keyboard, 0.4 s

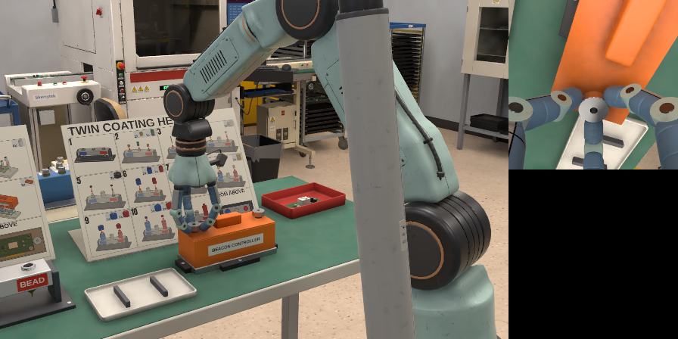R -123 443 1086, 0 100 0, 39 0 -92, 22, tips 0 -19 146, 17 9 147, -16 10 146. Base. Camera 1394, 0 29 96, 100 0 0

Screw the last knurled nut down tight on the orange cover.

> e51 x17 thumb 0 6 -3 index -8 -4 -5 middle 8 -5 -5
